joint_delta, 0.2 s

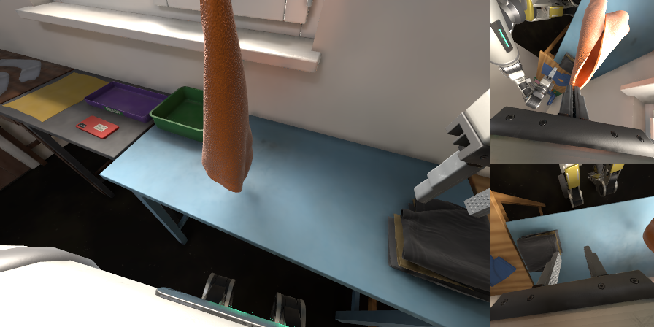R joints 120 60 -92 135 -62 96 -98, 277 -195 1032, 0 0 -100, 9 100 0, 44. L joints 106 48 -61 91 135 -97 -12, 382 132 1223, -11 -67 -73, 96 13 -26, 2. Torso joints 366. Base. Head 14 52. Camera 113 19 1232, 60 15 -78, 25 -97 0

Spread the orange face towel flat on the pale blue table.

L500500500500500500500501 B500500500
